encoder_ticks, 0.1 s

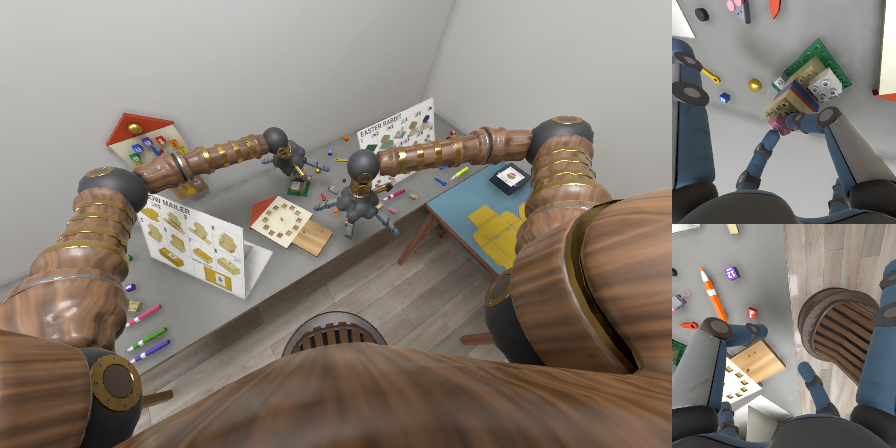R joints 49 81 -110 130 70 -81 -66, 482 -149 159, 0 0 -100, -87 50 0, 71, tips 0 -45 179, 146 0 158, 0 45 179, -146 0 157. L joints 28 73 -102 85 52 -58 51, 833 33 115, 44 -15 -88, -84 28 -47, 20, tips 0 17 176, 140 0 163, 1 -22 179, -145 0 159. Torso joints 390. Base. Camera 99 -13 857, 49 -9 -87, -18 -98 0
2609,2966,796,3526,2839,1127,1295,71,0,-45,179,146,0,158,0,45,179,-146,0,157,2366,2878,890,3015,2637,1391,2623,20,0,17,176,140,0,163,1,-22,179,-145,0,159,390,0,0,2048

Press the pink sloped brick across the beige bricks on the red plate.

2608,2967,798,3523,2842,1128,1292,71,0,-45,179,145,0,159,0,45,179,-146,0,158,2362,2867,885,3000,2628,1404,2621,46,0,44,186,146,0,157,1,-22,179,-146,0,158,389,0,0,2048
